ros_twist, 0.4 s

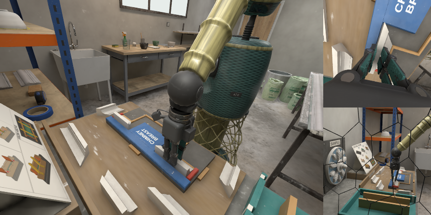R 703 -307 84, 0 -1 -100, -83 56 -1, 14. Camera 1048 -313 447, -86 -11 -49, -18 98 8

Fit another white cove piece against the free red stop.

twist: {linear: {x: 0.000, y: 0.000, z: -0.004}, angular: {x: 0.00, y: 0.00, z: 0.00}}
gripper: {position: 0.036}
